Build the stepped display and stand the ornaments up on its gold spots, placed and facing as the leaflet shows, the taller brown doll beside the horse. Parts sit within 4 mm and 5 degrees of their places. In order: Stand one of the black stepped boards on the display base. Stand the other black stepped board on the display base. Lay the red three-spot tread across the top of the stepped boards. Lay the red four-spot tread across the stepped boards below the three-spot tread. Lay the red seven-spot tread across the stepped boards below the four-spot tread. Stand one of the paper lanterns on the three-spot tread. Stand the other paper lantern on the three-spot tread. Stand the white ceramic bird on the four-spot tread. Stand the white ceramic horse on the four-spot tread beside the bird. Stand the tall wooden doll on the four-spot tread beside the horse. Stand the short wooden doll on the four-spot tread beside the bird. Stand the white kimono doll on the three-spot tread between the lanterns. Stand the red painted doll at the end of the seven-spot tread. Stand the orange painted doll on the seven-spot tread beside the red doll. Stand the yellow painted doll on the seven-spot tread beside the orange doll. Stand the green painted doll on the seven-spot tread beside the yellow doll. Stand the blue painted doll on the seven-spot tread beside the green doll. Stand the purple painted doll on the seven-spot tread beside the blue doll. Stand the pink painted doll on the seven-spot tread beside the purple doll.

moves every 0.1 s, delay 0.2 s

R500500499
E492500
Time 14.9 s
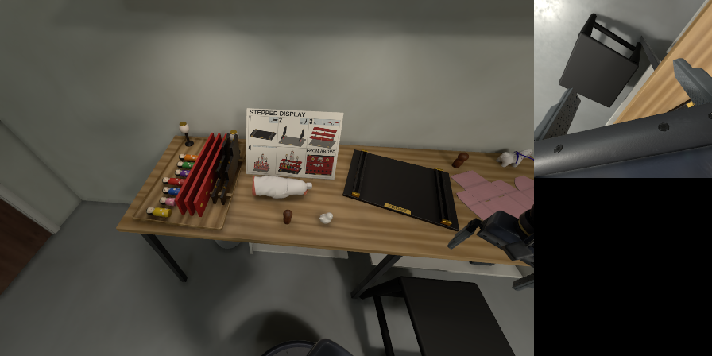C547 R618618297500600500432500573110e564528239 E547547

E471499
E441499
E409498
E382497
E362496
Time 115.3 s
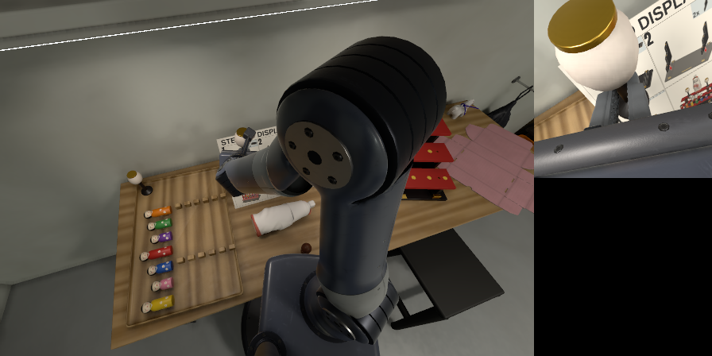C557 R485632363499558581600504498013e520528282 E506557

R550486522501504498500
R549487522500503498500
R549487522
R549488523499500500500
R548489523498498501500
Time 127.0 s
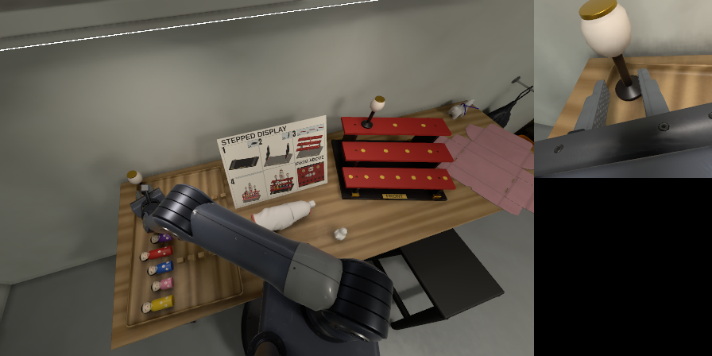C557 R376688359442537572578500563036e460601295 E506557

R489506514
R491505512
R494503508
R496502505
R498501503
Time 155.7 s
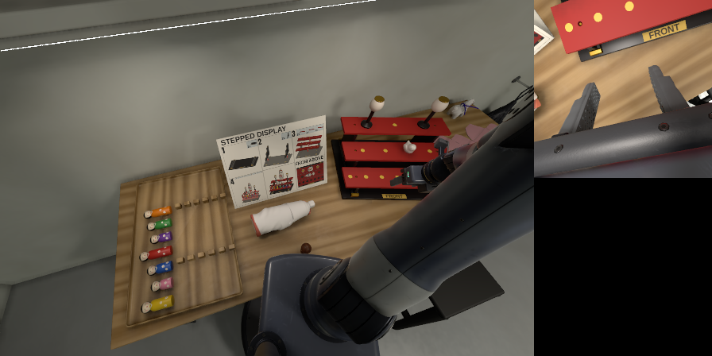C557 R611650343499594535600501498059e571531285 E506557

B499499500
B497496501
B494491503
B490486504
B487481505
B484477506
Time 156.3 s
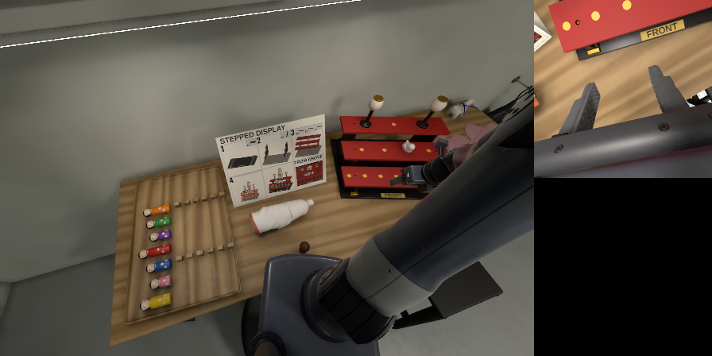C557 R611650343499594535600501498059e571531285 E506557

B481474508
B478470509
B476465510
B473461511
B470458513
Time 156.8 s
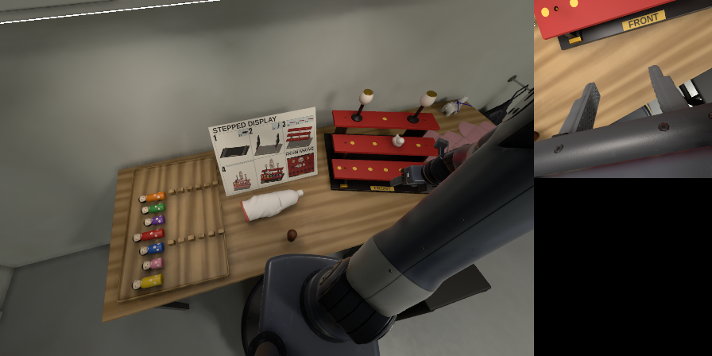C557 R611650343499594535600501498059e570531286 E506557

B468456513
B466452514
B465449515
B463447516
B461444516
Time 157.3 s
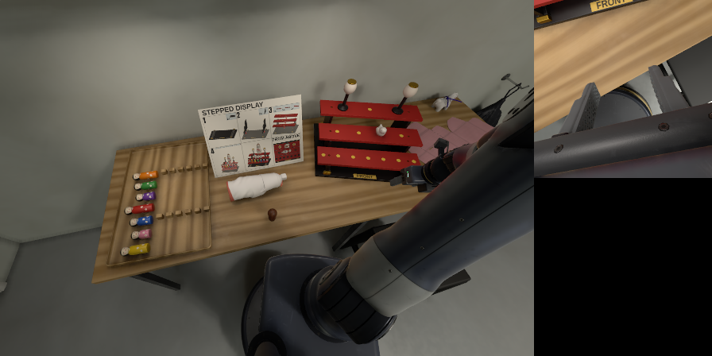C557 R611650343499594535600501498059e569531287 E506557

B460443516
B460442517
B459441517
B458440517
B458440518
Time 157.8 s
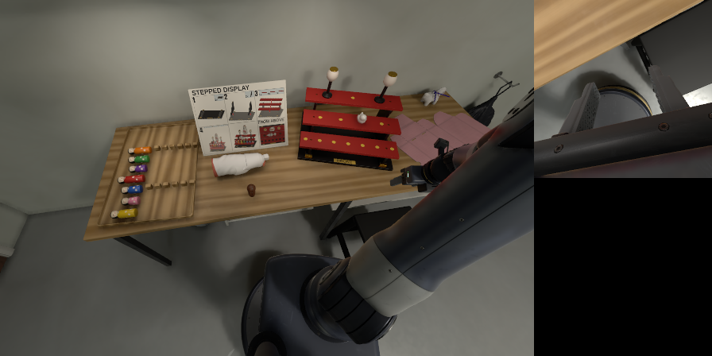C557 R611650343499594535600501498059e571531285 E506557

B458439518
B459440517
B459442517
B460443517
B461444516
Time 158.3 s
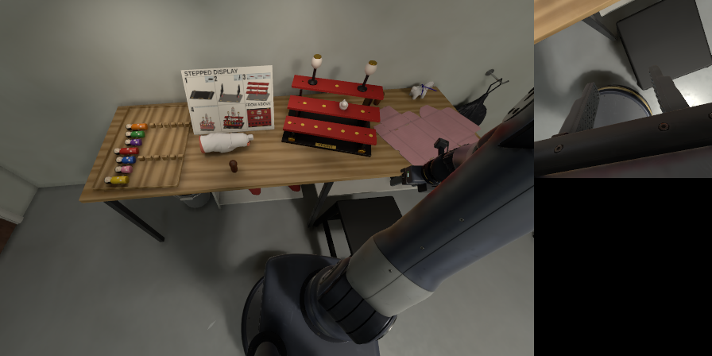C557 R611650343499594535600501498059e568531288 E506557

B462446516
B464448515
B466451514
B467454513
B469456513
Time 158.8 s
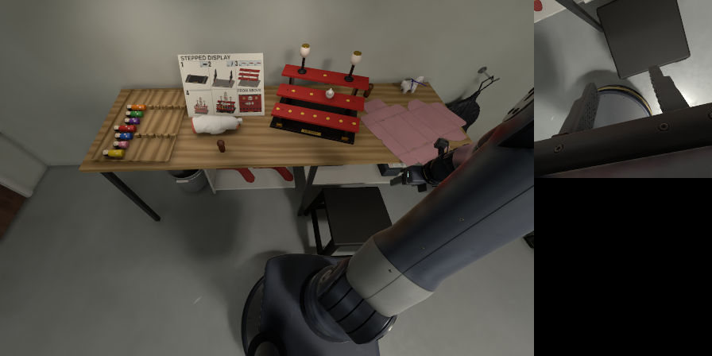C557 R611650344499594535600501498059e569531287 E506557

B472460512
B475464511
B477467510
B479471508
B482475507
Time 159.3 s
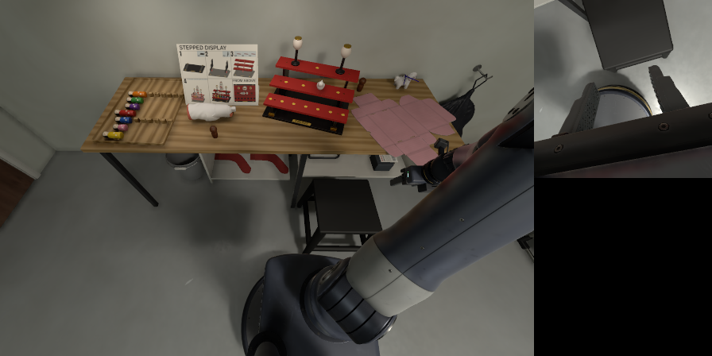C557 R611650343499594535600501498059e570531287 E506557

B486480506
B489485505
B492489503
B495493502
hold
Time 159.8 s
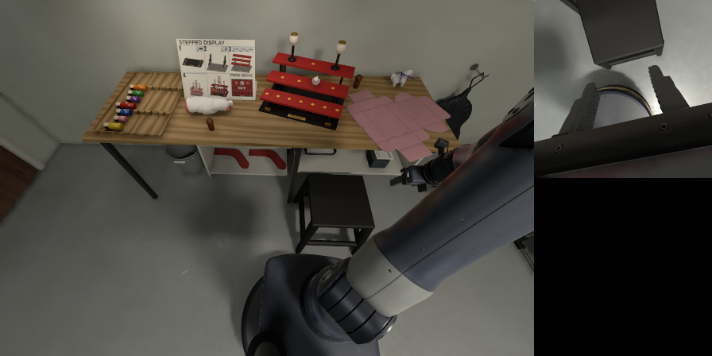C557 R611650343499594535600501498059e571531286 E506557

B501497501
B502491502
B502485504
B503479505
B504473506
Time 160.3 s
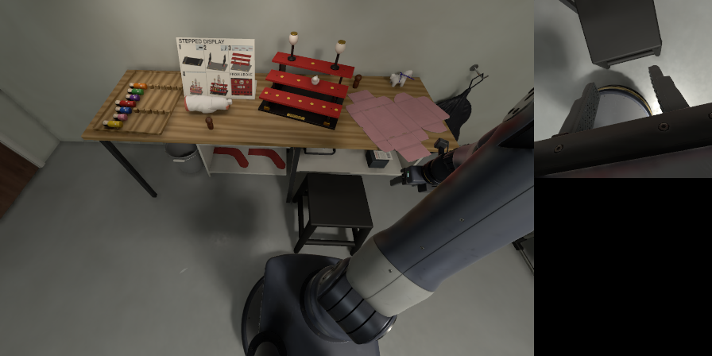C557 R611650343499594535600501498059e571531285 E506557

B504468507
B505463509
B506459511
B507454511
B507450512
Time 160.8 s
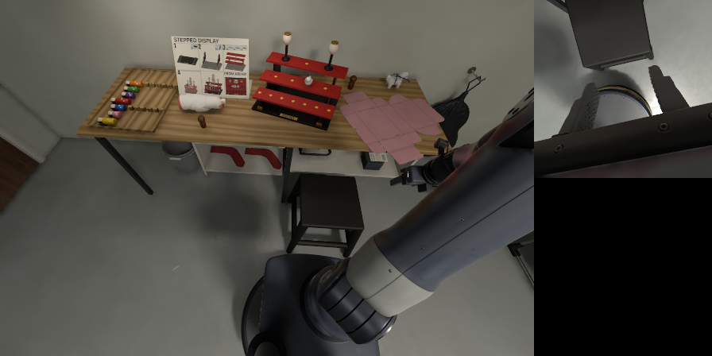C557 R611650343499594535600501498059e569531285 E506557

B507446513
B508442515
B509439515
R500500500 B510436516
B510434516
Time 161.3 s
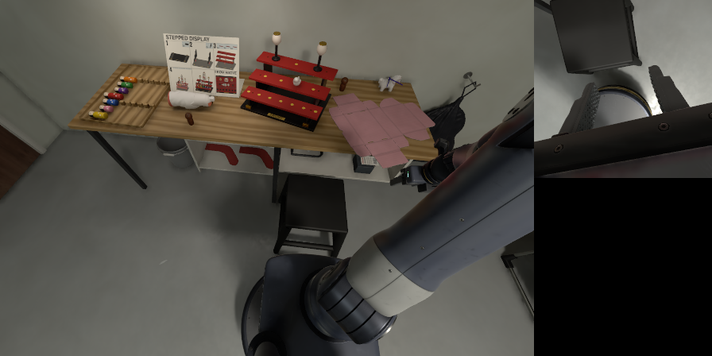C557 R611650343499594535600501498059e568531285 E506557

B510431517
B510430517
B510429517
B511428518
B511428518
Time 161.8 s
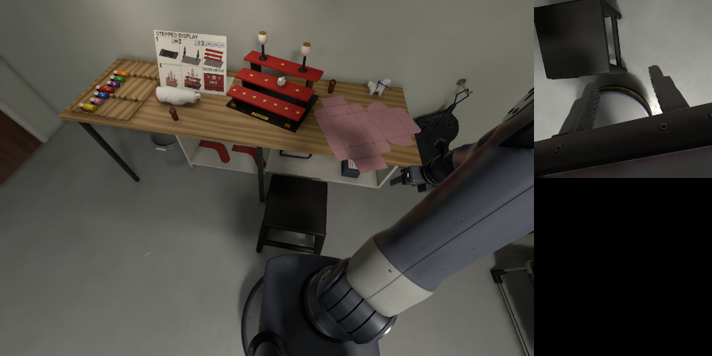C557 R611650343499594535600501498059e572531285 E506557

B511428517
B510429517
B510430517
B510431517
B510434516
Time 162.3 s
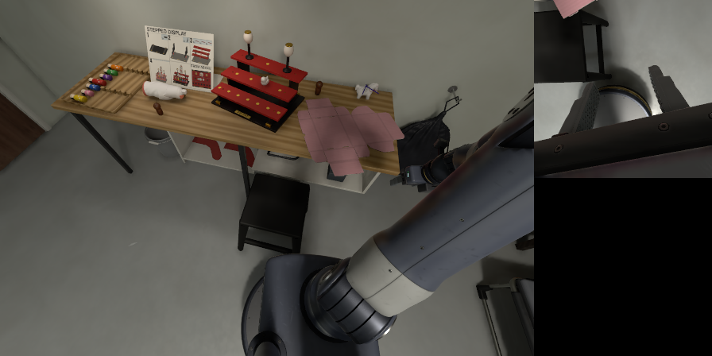C557 R611650343499594535600501498059e571531285 E506557

B510437516
B509438515
B508442514
B508445514
B508449513
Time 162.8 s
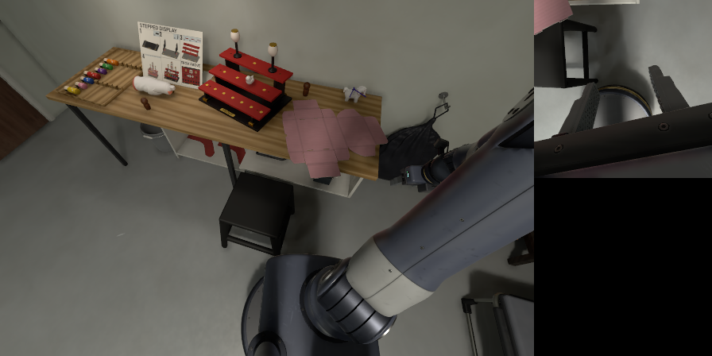C557 R611650343499594535600501498059e568531285 E506557

B507453511
B506459510
B505464509
B504469508
B503474506
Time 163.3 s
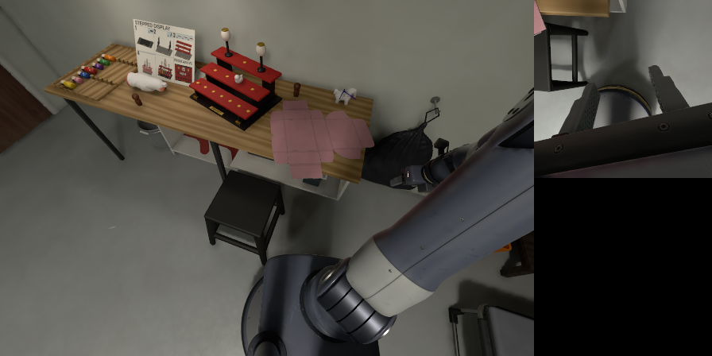C557 R611650343499594535600502498059e571531285 E506557

B503480505
B502485504
B501491502
B501496501
B504498501
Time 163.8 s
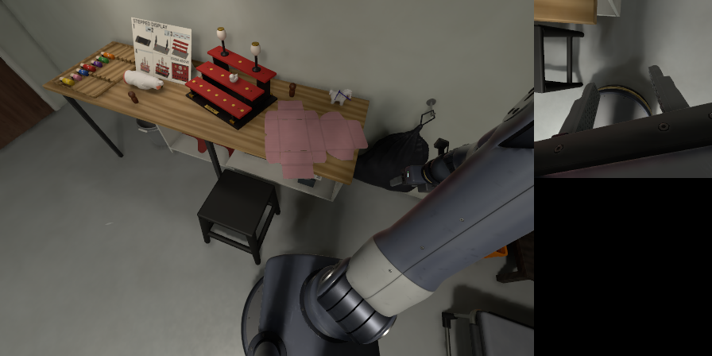C557 R611650343499594535600501498059e571531285 E506557

B511495503
B519491504
B527488506
B534485508
B540482510
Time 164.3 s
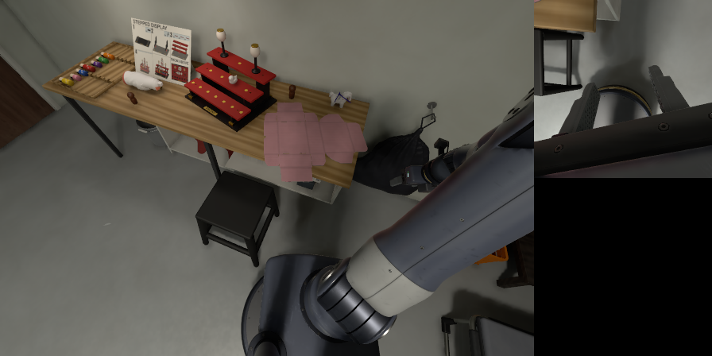C557 R611650344499594535600501498059e571531284 E506557

B546480511
B551477512
B556475513
B558474514
B562473515
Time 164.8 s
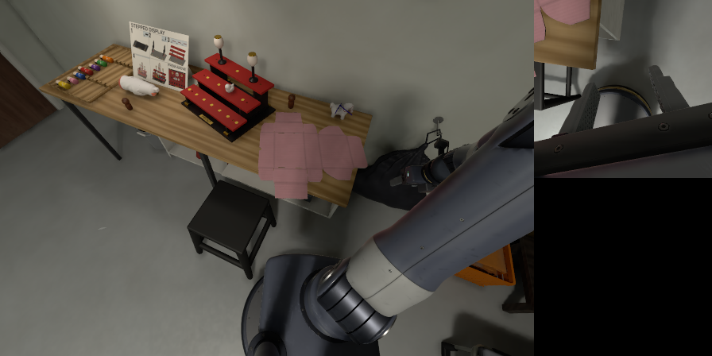C557 R611650343499594535600501498059e571531285 E506557

B564473515
B563473515
B563472516
B561473515
B560474514
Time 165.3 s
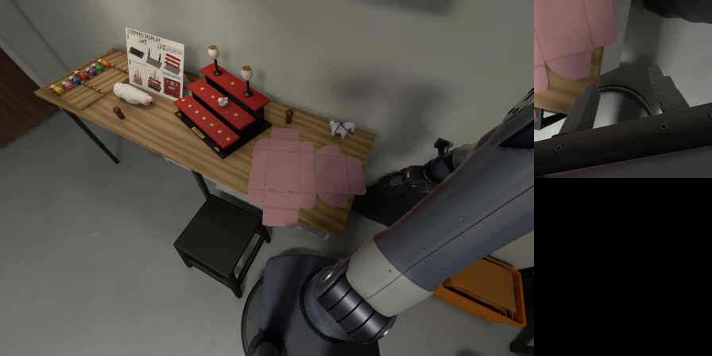C557 R611650343499594535600501498059e570531282 E506557

B556475513
B551477512
B546480511
B541482510
B534485508
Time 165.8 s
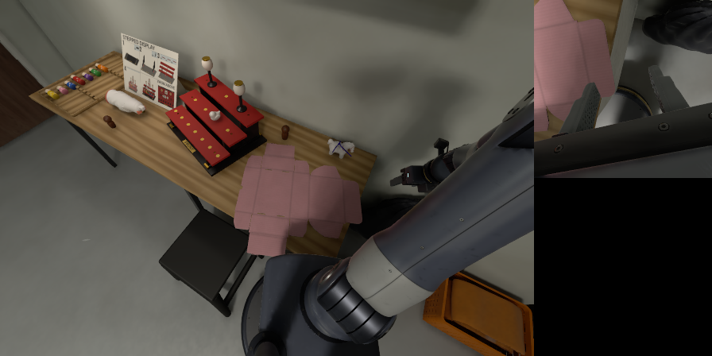C557 R611650343499594535600501498059e571531285 E506557

B527488507
B520491505
B512494503
hold
hold
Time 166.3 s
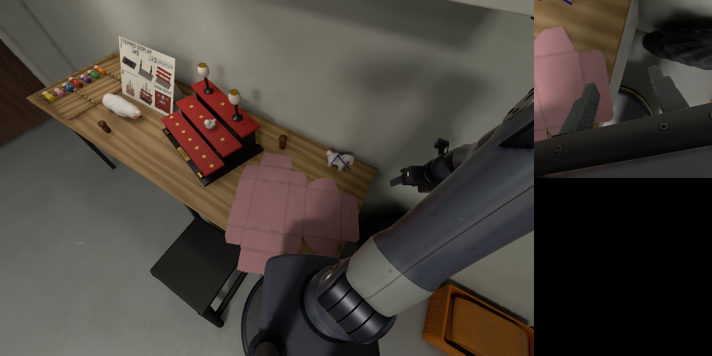C557 R611650343499594535600501498059e571531284 E506557

hold
hold
R499500500
R493499502498498499500
R486498505496496498509
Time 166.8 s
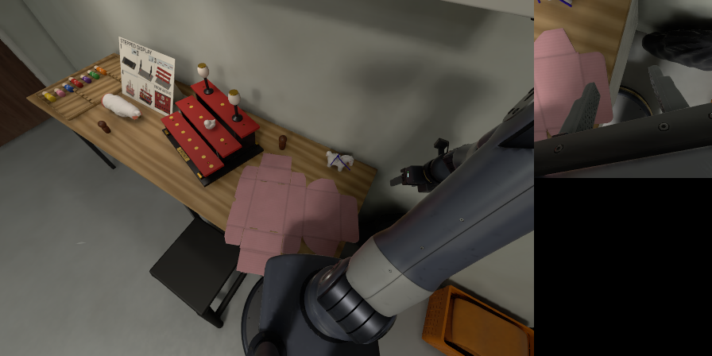C557 R611650343499594535600501498059e571531285 E506557

R477498509495495497500
R470497512493493496500
R463496515491491494500
R458495518491489492500
R456495519491489491500
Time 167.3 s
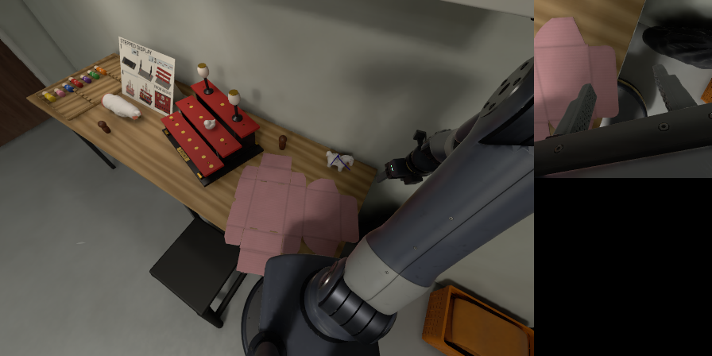C557 R597649349503597523599495510068e563529288 E506557

R455495521491489491500
R457496522491490491500
R458496522491490490500
R459496522492490489500
R460495523492490489500
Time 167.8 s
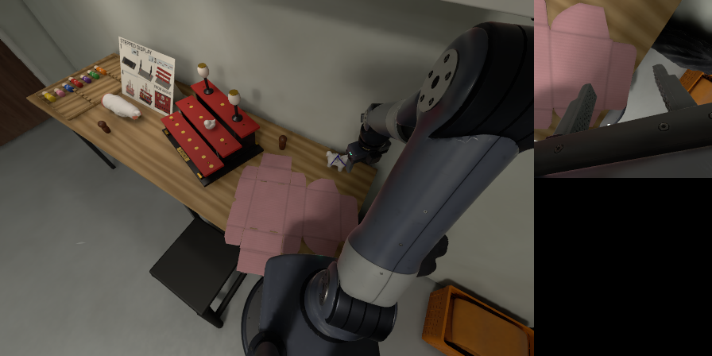C557 R576647359516598510594482530068e553530294 E506557

R463495524492490489500
R466496524492489488500
R470497524492489489500
R473497524492489490500
R478499523490489492500
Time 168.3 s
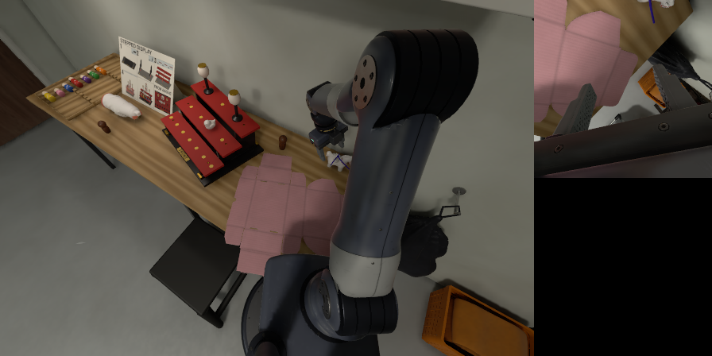C557 R555644372537593500580469552068e540535306 E506557

R484502523489489495500
R494507523488489500500
R503510521488489504500
R514512518490491509500
R523513516492492513500
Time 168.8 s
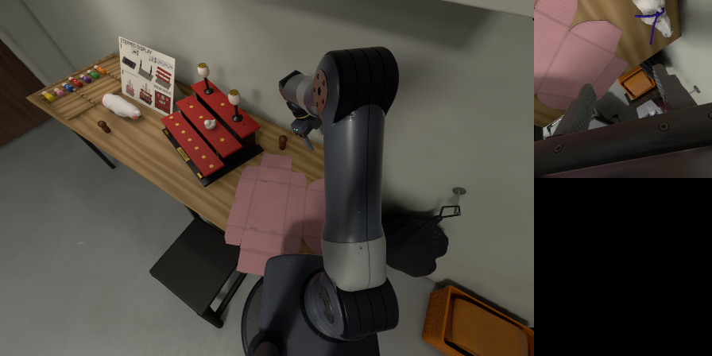C557 R546647386545589489562477575068e532549322 E506557

R530513514495493516500
R533513513499494517500
R537514513502494517500
R541516513504494516500
R542519513506495514500
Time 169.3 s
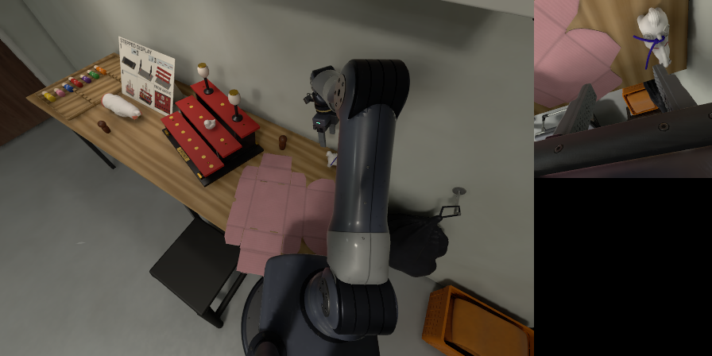C557 R560653394523596486556499583068e543555328 E506557

R540523511508496512500
R534530508508497509500
R525535505506498506500
R514536503
R505531501
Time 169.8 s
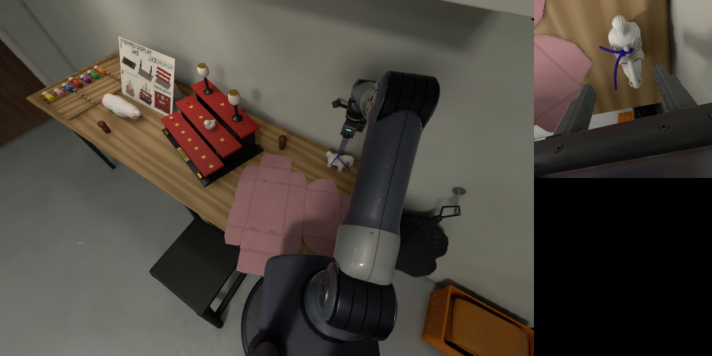C557 R580667401501600498549501587068e561562332 E506557

R500523499
R500515498
R500507499501500500500
hold
hold
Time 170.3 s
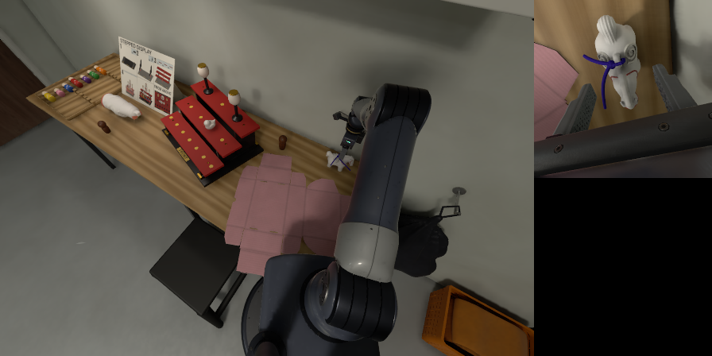C557 R583681401500600500549500587068e565571336 E506557

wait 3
R500499498
hold
R500499499
hold
hold
R499505498500501500500
R499511498
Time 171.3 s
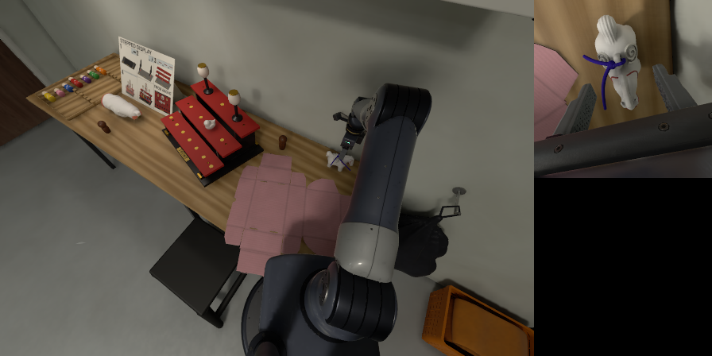C557 R583681401500600500549500587068e565571336 E506557

R499516498
R500519498
R500522498
R500523499
R500520499
